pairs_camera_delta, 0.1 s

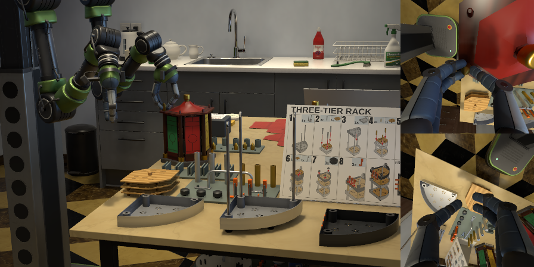R -265 -51 1919, 2 97 23, -22 -21 95, 19, tips 0 -18 145, 12 18 147, -12 17 146. L -129 -102 2343, -4 97 24, 95 11 -28, 5, tips 0 12 145, 12 -10 146, -12 -11 146. Base. Camera 639, -2 -97 -22

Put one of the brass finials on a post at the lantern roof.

R: position x=+0 y=+0 z=+0 grip=+1 thumb thumb_x=+0 thumb_y=+0 thumb_z=+0 index index_x=+0 index_y=+0 index_z=+0 middle middle_x=+0 middle_y=+0 middle_z=+0 | L: position x=+0 y=+3 z=+1 rotation rx=+0.0 ry=+0.0 rz=-0.1 grip=-5 thumb thumb_x=+0 thumb_y=-7 thumb_z=-3 index index_x=+0 index_y=+6 index_z=-3 middle middle_x=+0 middle_y=+6 middle_z=-3 | base forward=+0 left=+0 turn_left=+0.0
